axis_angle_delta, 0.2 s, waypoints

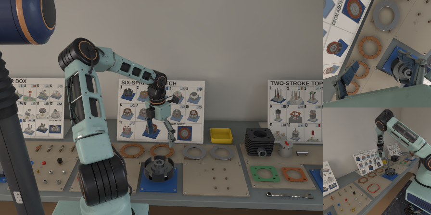R 535 -108 102, 4 -5 -100, -72 -70 1, 128. Base. Camera -544 -196 824, 88 7 -47, 7 -100 -2

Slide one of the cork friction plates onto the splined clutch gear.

position: 3.5 0.0 -4.1; rotation: 0.23 0.10 -0.97 11.9
